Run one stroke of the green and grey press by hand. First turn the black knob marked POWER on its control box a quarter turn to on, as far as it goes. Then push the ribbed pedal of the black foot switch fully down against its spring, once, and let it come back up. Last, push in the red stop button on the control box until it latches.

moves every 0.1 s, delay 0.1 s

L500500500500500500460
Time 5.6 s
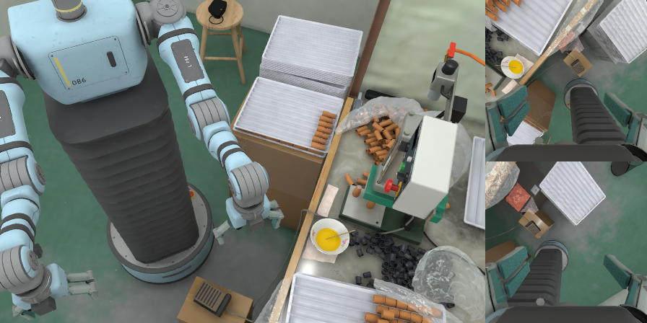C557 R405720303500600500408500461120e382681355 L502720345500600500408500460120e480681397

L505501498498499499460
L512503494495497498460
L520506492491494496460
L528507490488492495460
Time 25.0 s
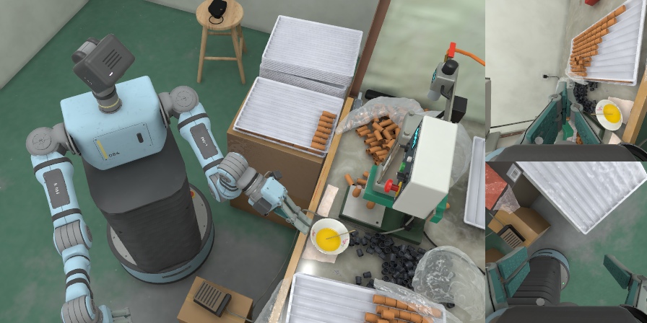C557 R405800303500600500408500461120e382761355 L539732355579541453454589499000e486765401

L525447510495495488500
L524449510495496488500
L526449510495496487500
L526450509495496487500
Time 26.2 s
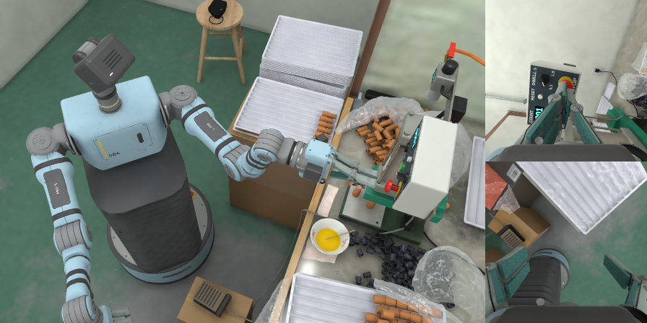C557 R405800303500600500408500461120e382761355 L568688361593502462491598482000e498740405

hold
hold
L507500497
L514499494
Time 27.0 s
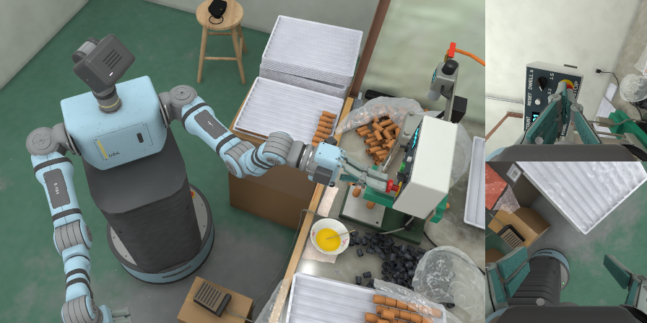C557 R405799303500600500408500461120e382761355 L573688359593501462491598482000e499737406

L504500498
hold
hold
hold
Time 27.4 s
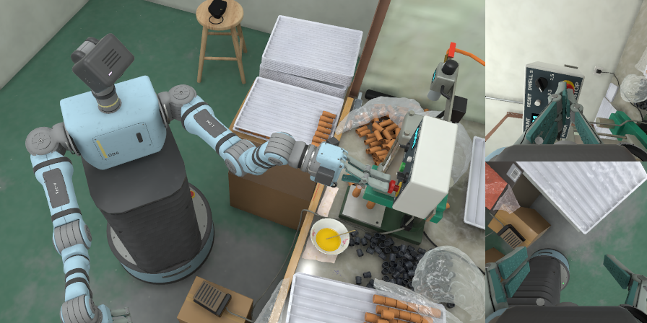C557 R405799303500600500408500461120e382761355 L574687359593501462491598482000e499736406

L494501503
L483501507500501500540
L471501511500500500540
L463499515500499500540
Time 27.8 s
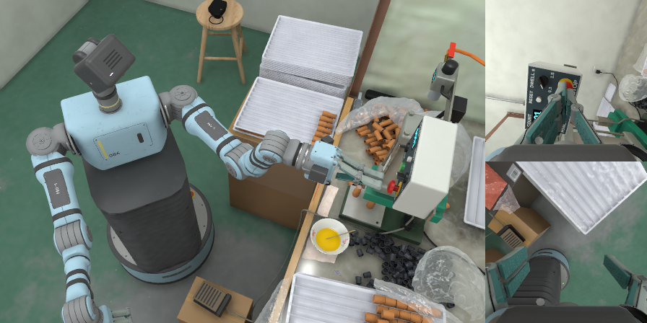C557 R405800303500600500408500461120e382761355 L570688361592501461491598482003e499739406

L460499516500499500540
L465499514500500501540
L473500511500500501540
L480500508500499501540
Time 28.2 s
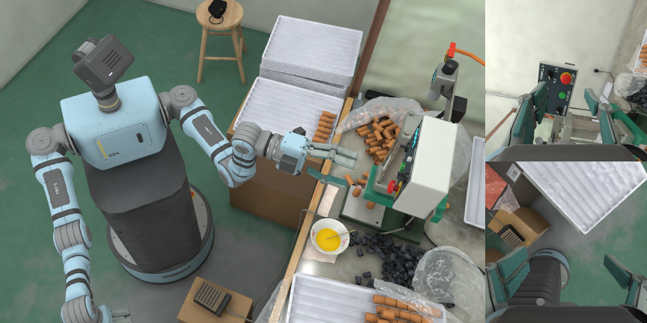C557 R405799303500600500408500461120e382761355 L553688367592500461492598481075e494745402

L489501504501499501536
hold
L499500501
hold
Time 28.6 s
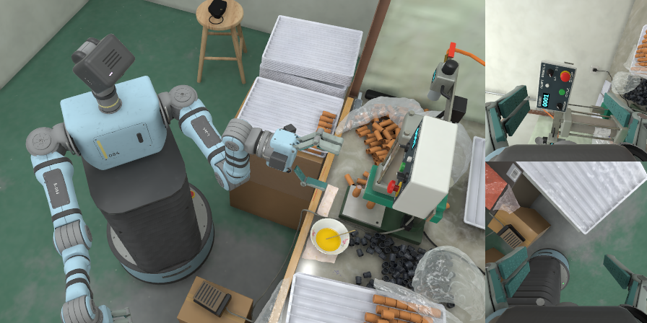C557 R405799303500600500408500461120e383761355 L549688368592501462491598482120e492746401

hold
hold
hold
hold
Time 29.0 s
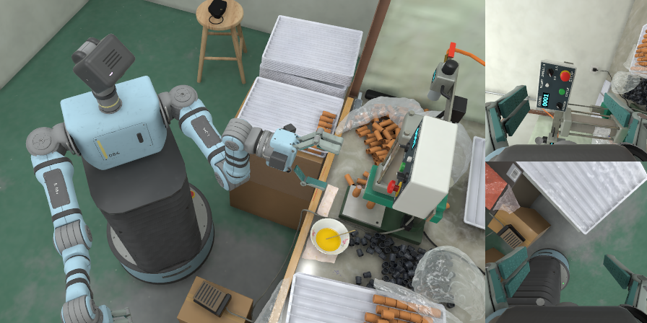C557 R405799303500600500408500461120e382761355 L549688368592501462491598482120e491746401

hold
hold
hold
hold
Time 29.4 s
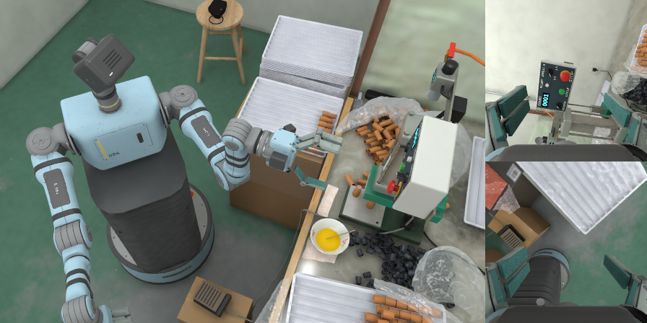C557 R405799303500600500408500461120e382761355 L549688368592502462491598482120e491746400

done
